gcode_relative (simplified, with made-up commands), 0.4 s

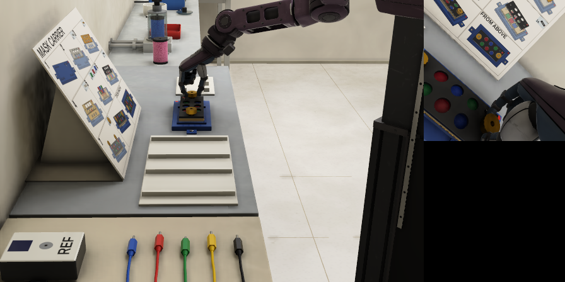R 7 -615 46, 0 0 -100, 71 -71 0, 10, tips 8 23 104, 17 55 105, 6 37 59, -8 35 53, -18 34 47. Base. Camera 1046 426 522, -67 -63 -38, -69 73 1

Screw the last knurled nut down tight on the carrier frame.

G91 G1 X0.0 Y0.0 Z0.0 A0.0 B0.0 C0.0 S14.7
M100 (thumb) 0.7 -14.9 2.9
M100 (index) -2.5 14.6 2.9
